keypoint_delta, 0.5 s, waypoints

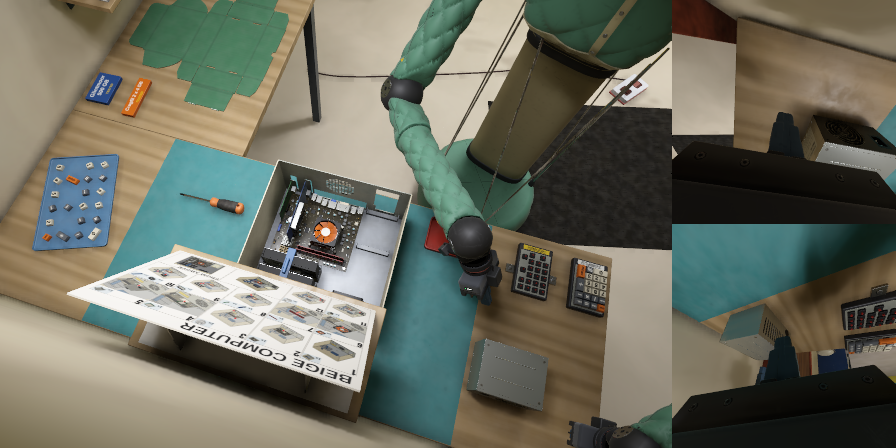R 345 999 195, 36 81 -45, 54 22 82, 0. L 518 1037 -99, 1 100 4, -95 0 30, 0. Base. Camera 1138, -1 93 36, 100 1 0

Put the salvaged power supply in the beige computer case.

R631547422428524517425531527 L414546523501500515509500513 B500500500
